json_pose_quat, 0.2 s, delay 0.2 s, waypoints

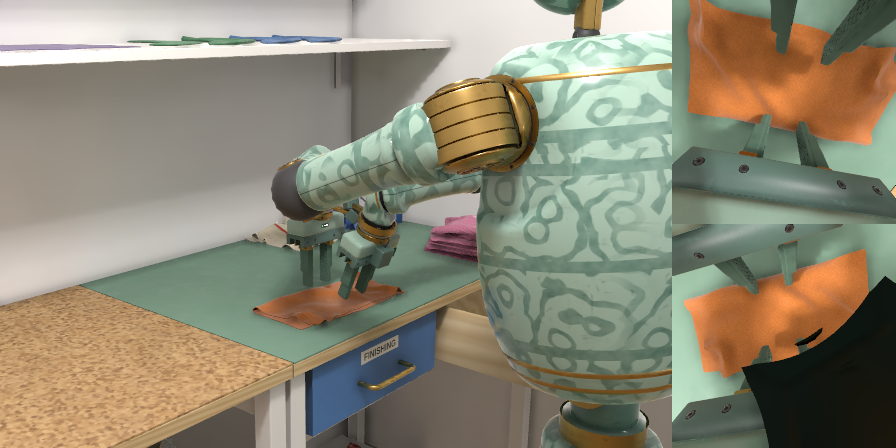R 478 83 838, 38 5 -92, 13 -99 0, 36. L 572 94 838, -1 0 -100, -13 99 0, 36. Base. Camera -598 1001 1312, 75 -61 -24, -63 -78 0
{"right": {"position": [0.478, 0.083, 0.838], "rotation": [0.014, -0.979, -0.064, -0.194], "gripper": 0.036}, "left": {"position": [0.572, 0.094, 0.838], "rotation": [0.005, 0.065, -0.998, 0.002], "gripper": 0.036}, "base": [0.000, 0.000, 0.000]}

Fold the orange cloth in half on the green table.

{"right": {"position": [0.475, 0.082, 0.834]}, "left": {"position": [0.572, 0.095, 0.834], "rotation": [0.004, 0.066, -0.998, 0.002]}, "base": [-0.001, 0.000, 0.001]}
